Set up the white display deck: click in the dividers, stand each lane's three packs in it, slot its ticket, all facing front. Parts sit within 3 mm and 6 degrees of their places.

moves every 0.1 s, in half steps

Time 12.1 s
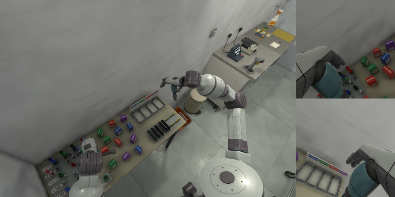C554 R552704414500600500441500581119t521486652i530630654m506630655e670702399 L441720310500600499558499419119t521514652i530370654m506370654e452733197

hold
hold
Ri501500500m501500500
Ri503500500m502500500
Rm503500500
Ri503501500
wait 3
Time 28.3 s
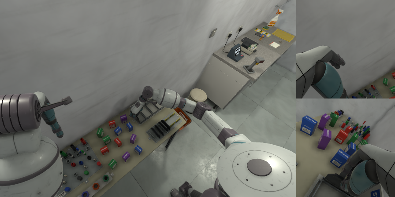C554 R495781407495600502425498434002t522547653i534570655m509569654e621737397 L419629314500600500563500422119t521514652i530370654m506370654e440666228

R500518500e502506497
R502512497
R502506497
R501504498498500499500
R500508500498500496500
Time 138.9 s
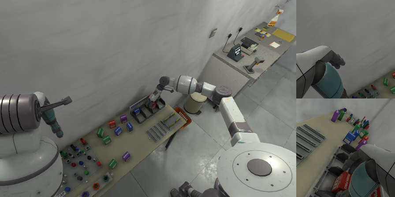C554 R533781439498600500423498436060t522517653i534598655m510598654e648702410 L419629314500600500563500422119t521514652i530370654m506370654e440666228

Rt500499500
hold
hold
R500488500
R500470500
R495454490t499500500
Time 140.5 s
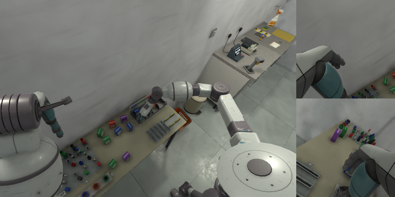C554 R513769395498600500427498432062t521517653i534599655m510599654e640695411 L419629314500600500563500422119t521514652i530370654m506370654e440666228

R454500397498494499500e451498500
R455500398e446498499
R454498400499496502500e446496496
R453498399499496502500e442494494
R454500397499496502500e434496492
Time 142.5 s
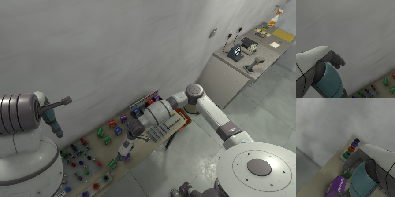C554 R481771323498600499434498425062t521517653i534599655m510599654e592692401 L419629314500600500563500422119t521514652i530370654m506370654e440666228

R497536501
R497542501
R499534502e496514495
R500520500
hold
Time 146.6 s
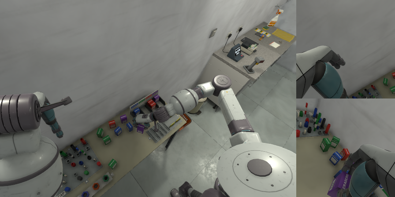C554 R505755370497600500406497533046t521523653i534590654m509591654e635679412 L419629314500600500563500422119t521514652i530370654m506370654e440666228

R528498553501540498500e519504500
R529500551501540498500e516504501
R526498552503538499500e516502501
R528500553503538499500e512502500
R527498555501540498500e512500500
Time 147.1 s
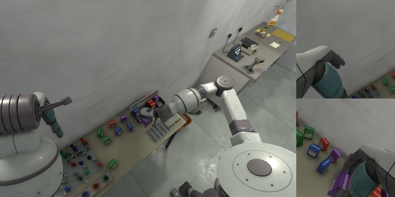C554 R513756384498600501423498564046t521523653i534590654m509591654e640680412 L419629314500600500563499422119t521514652i530370654m506370654e440666228

R528502553501540498500e507502500
R528500553501540498500e503500499
R529500551501540498500e504500500
R529500551501540498500e504502500
R528500553501540498500e500500500
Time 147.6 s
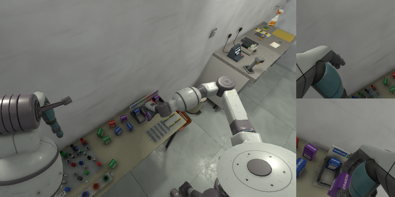C554 R521755400499600502455498589046t521523653i534590654m509591654e642680412 L419629314500600500563500422119t521514652i530370654m506370654e440666228

R528502553501538498500
R528500553501538498500
R528498553501540498500
R528500553501540498500e496498500
R528500553501540498500e497498501
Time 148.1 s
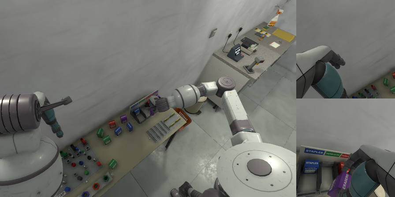C554 R529756414500600502489498599046t521523653i534590654m509591654e643681412 L419629314500600500563500422119t521514652i530370654m506370654e440666228

R528498553500540500500e496500500
R528502553500540500500e493504500
R527498555501540498500e493502500
R528500553501538498500e488504500
R528500553501538498500e493504500
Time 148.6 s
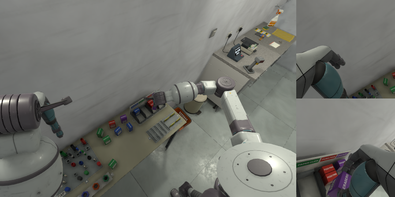C554 R536755428500600502525498597046t521523653i534590654m509591654e642682412 L419629314500600500563500422119t521514652i530370654m506370654e440666228

R528500553501540498500e490506501
R528498553501540498500e490506501
R528498553500540500500e488504500
R527500555500540500500
R528502553501538498500
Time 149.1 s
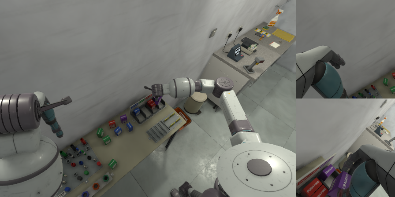C554 R543755441501600501556499583046t521523653i534590654m509591654e640684412 L419629314500600500563500422119t521514652i530370654m506370654e440666228

R527512548501536498500
R523520545501532498500e484498499
R515534528501520498500e481488500
R506538513503510499500e488496500
R502528501e493506500
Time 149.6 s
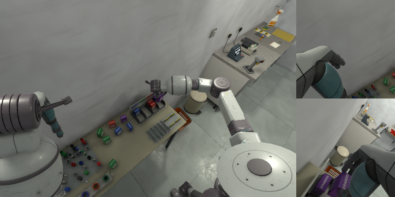C554 R549761451502600501575498566046t521523653i534590654m509591654e636684412 L419629314500600500563500422119t521514652i530370654m506370654e440666228

R500510500500500500500
hold
hold
R499516502500502500500
R495532504499502502500
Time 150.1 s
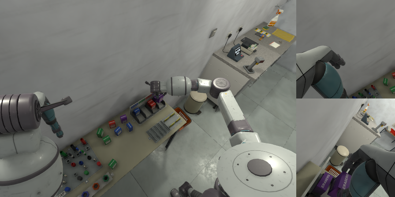C554 R549764452502600501576498565046t521523653i534590654m509591654e635685412 L419629314500600500563500422119t521514652i530370654m506370654e440666228

R494544506
R494542506
R498538503
R499530502500500500500e491510499
R500524500e491506499
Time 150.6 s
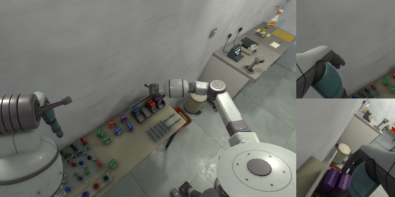C554 R548774453501600500577499564046t521523653i534590654m509591654e633691411 L419629314500600500563500422119t521514652i530370654m506370654e440666228

R498520499e494506498
hold
R500504500
hold
hold
R500496500500502500500
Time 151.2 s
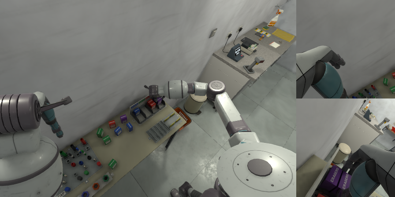C554 R547778453501600500576499564046t521523653i534590654m509591654e632692411 L419629314500600500563500422119t521514652i530370654m506370654e440666228

R500494500501502498500
R500496500
R502500501
R502502501
R500502500
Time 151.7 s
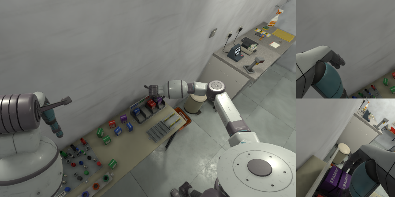C554 R548778453502600501577498564046t521523653i534590654m509591654e632692411 L419629314500600500563500422119t521514652i530370654m506370654e440666228

hold
R500500500
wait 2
Rt501505500i499497500m500498500
Rt500499500i500499500m500499500
Ri500501500m500501500
hold
Rt500500499i500501500m500502500
Rt500499500i500501500
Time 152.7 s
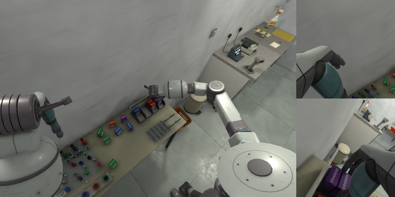C554 R548778453502600501577498564050t521521653i534592655m509592654e632692411 L419629314500600500563500422119t521514652i530370654m506370654e440666228

Rt500497500i500504500m500503500
Ri500503500
hold
Rt500501500i500502500m500501500
R500490500t500501500m500501500
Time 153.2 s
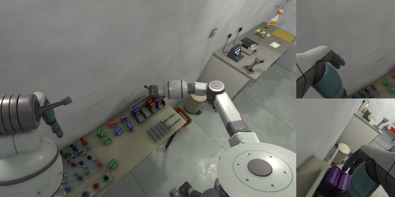C554 R548778453502600501577498564056t521519653i534595655m509595654e632692411 L419629314500600500563500422119t521514652i530370654m506370654e440666228

R498472499m500501500
R490460489500494500500
R477464473500484500500i499500500
R461476457498474499500e490480501
R450486447498466499500e486482500
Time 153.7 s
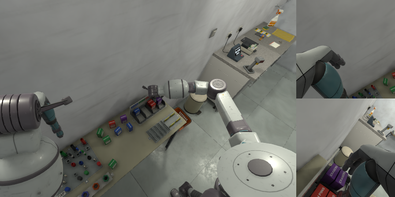C554 R542770447502600501568498574056t521520653i533596655m509596654e632688411 L419629314500600500563500422119t521514652i530370654m506370654e440666228

R444492443500462500500e484486499
R443498440500462500500e482492498
R443500440500462500500e478494498
R444500439499462502500e478496498
R443500440499462502500e478496498
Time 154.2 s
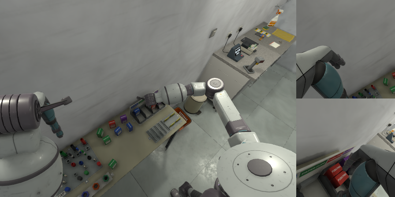C554 R528769432502600502541498591056t521520653i533596655m509596654e626685411 L419629314500600500563499422119t521514652i530370654m506370654e440666228

R443500440499462502500e476494497
R443500440499462502500e476496497
R443498440499462502500e476496497
R444502439500462500500e472496496
R445500441500462500500e474496496
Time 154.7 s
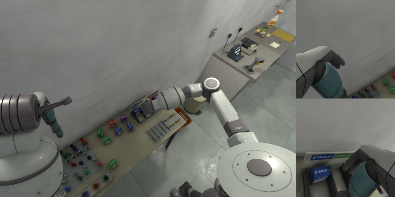C554 R512769415502600503504497600056t521520653i533596655m509596654e619684410 L419629314500600500563499422119t521514652i530370654m506370654e440666228

R445500441499462502500e474496496
R443500440499462502500e473496495
R443502440499462502500e471498493
R441498439499462502500e474496493
R445498441499462502500e472498492
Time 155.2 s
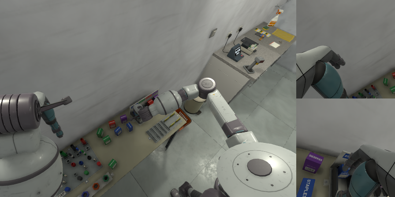C554 R498769401501600502473498596056t521520653i533596655m509596654e611683408 L419629314500600500563500422119t521514652i530370654m506370654e440666228

R445500441499462502500e474500493
R445500444499464502500e474500493
R448502448499466502500e472500492
R457504456499472502500e478502493
R469512466499478502500e480508494
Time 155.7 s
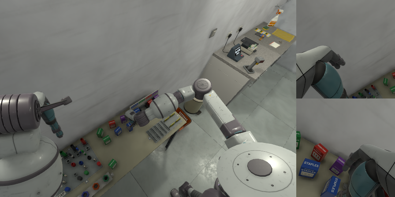C554 R485770387500600502444498583056t521520653i533596655m509596654e603683405 L419629314500600500563500422119t521514652i530370654m506370654e440666228

R481512481499486502500
R493508493
R498500499
hold
hold
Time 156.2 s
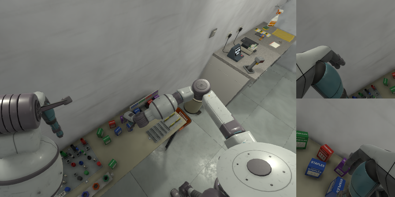C554 R482771384499600502439498579056t521520653i533596655m509596654e601684405 L419629314500600500563500422119t521514652i530370654m506370654e440666228

R500516500t500497500i500503500m500503500
R500530500
R500540500
R499536502501500503500e497518498
R500534500
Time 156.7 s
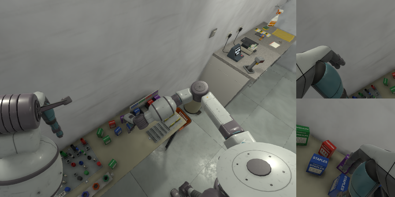C554 R482779384498600502439497579061t521517653i533599655m509599654e601688405 L419629314500600500563500422119t521514652i530370654m506370654e440666228

R500528500
R501518498
hold
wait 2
Rt500504500i500497500m500497500
Rt500506500i500495500m500495500
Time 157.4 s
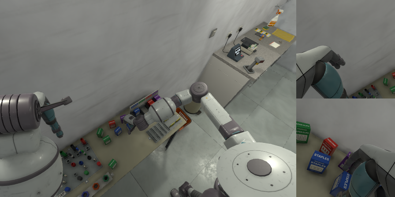C554 R482782384498600502439497579061t521517653i533599655m509599654e600691405 L419629314500600500563500422119t521514652i530370654m506370654e440666228

hold
Rt500504500i500495500m500495500
Rt500503500i500495500m500495500
Rt500503500i500495500m500495500
Rt500500501i500499500m500499500
Rt500505500i500499500
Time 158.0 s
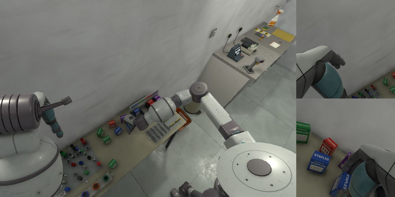C554 R482782384498600502439497579049t521522654i534592655m509592655e600691405 L419629314500600500563500422119t521514652i530370654m506370654e440666228

Rt501509499i500497499m500498499
Rt501511498i500496499m500496499
R499492502t501511498i500493499m500493498
R499474502
R500452500i499493499e503470502
R501436498i499494499e505458503
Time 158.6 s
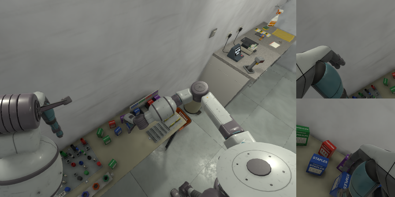C554 R482779384498600502439497579046t521524653i534591655m509591654e601688405 L419629314500600500563499422119t521514652i530370654m506370654e440666228

R503428502500494500500e516454505
R508424510500484500500e531454510
R512432519500474500500e548458514
R518456521498466499500e557470515
R520474524500464500500e558480513
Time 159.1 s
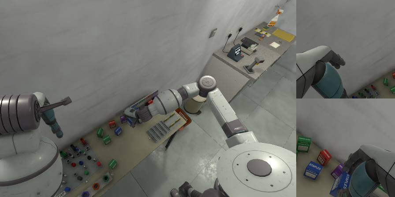C554 R484761386498600502429497570046t521524653i534591655m509591654e610677408 L419629314500600500563499422119t521514652i530370654m506370654e440666228

R520486524500462500500e556488512
R518494523498462499500e550492510
R517496525498462499500e547490508
R517498525498462499500e545492507
R517498525499462502500e537490505
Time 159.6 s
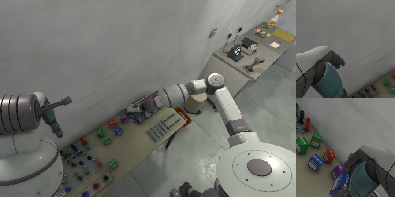C554 R489758393498600501408498539046t521524653i534591655m509591654e623674410 L419629314500600500563500422119t521514652i530370654m506370654e440666228

R518500523499462502500
R520500524499462502500
R518500523498462499500
R518502523498464499500
R517498525500464500500
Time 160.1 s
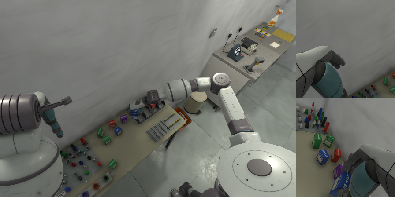C554 R494758399497600500400497505046t521524653i534591655m509591654e630673411 L419629314500600500563500422119t521514652i530370654m506370654e440666228

R517500525500462500500
R517500525498462499500
R517500525498462499500e511534502
R518500523500462500500e506534502
R517500522500462500500e500536500
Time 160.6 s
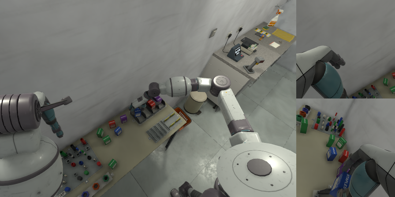C554 R498758405497600499404497471046t521524653i534591655m509591654e634681412 L419629314500600500563500422119t521514652i530370654m506370654e440666228

R517502522500462500500e496536500
R516502524500460500500e487532499
R517510522500462500500e484530499
R515516521500466500500
R513528517501474498500
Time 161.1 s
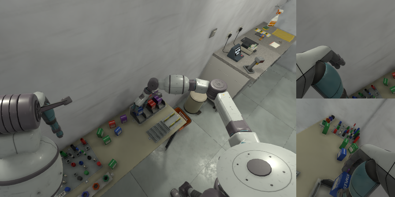C554 R502759411497600498418496443046t521524653i534591655m509591654e632689411 L419629314500600500563500422119t521514652i530370654m506370654e440667228

R505536510501486498500
R503534502501494498500
R500518500
R500502500
hold
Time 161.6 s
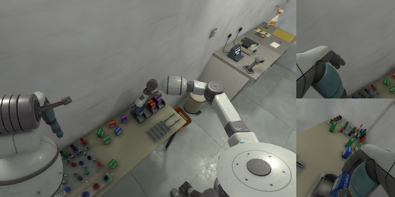C554 R504766413498600499424497435046t521524653i534591655m509591654e630694411 L419629314500600500563500422119t521514652i530370654m506370654e440666228

hold
R497516501499500497500
R493534503e483510497
R492546502
R494544506
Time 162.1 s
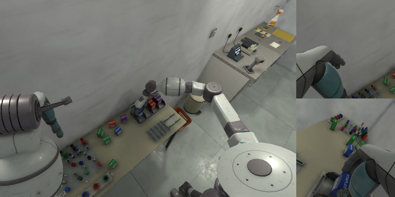C554 R503770413499600498424498435046t521524653i534591655m509591654e627696410 L419629314500600500563500422119t521514652i530370654m506370654e440666228

R498542503
R499532502
R500524500
R500522500
R500512500
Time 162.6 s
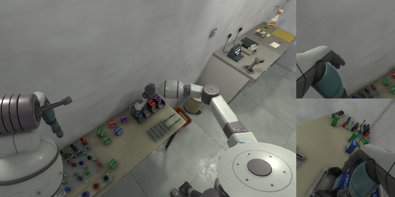C554 R502780413499600498424498435046t521524653i534591655m509591654e625701409 L419629314500600500563500422119t521514652i530370654m506370654e440666228

R500504500
Rm499496499
hold
Rt501508499i500496500m500497500
Rt500503500i500499500m500499500
Rt500499500i500501500m501500500
Rm500501500
Rt500499500i500501500
Ri500501500m500501500
Rt500497500i500503500m500503500
Rt500494500i500507500m500507500
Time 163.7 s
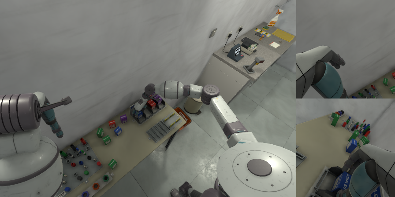C554 R502781413499600498424498435051t521522653i534593655m509593654e626701409 L419629314500600500563500422119t521514652i530370654m506370654e440666228

Ri500506500m500506500
Rt500497500
hold
hold
R500498500
R500480500e501482503
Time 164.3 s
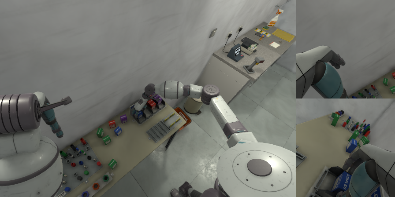C554 R502781413499600498424498435062t521516653i534599655m509599655e626701409 L419629314500600500563500422119t521514652i530370654m506370654e440666228

R497460498e500472504
R480448483500498500500e489472502
R462454462500494500500e471480498
R439466443500492500500e448486493
R423482430500490500500e429492488
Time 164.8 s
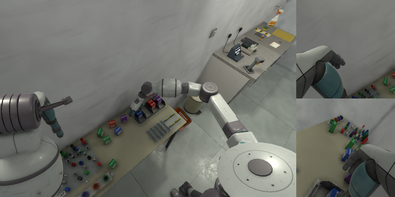C554 R495770407499600499426498433062t521516653i534599655m509599654e620695409 L420629314500600500563500422119t521514652i530370654m506370654e440666228

R417498422500490500500e421502483
R416498423499490502500e417504478
R416496423501488503500e414502474
R417502422501488503500e412506470
R422502425502490501500e419508468
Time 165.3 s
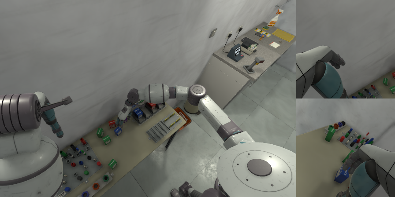C554 R471770384499600498434498425062t521516653i534599655m509599654e598696403 L419629314500600500563499422119t521514652i530370654m506370654e440667228

R428500433500492500500e426506467
R445508449499492502500e443508471
R463518465
R482508484501498503500
hold
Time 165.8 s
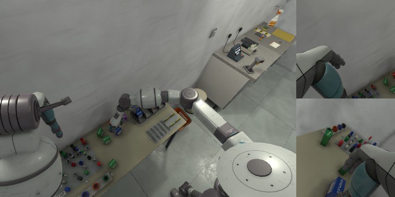C554 R460772374498600498438497422062t521516653i534599655m509599654e584698396 L419629314500600500563499422119t521514652i530370654m506370654e440666228

R502500501
hold
R500504500
R497516501
R497528501
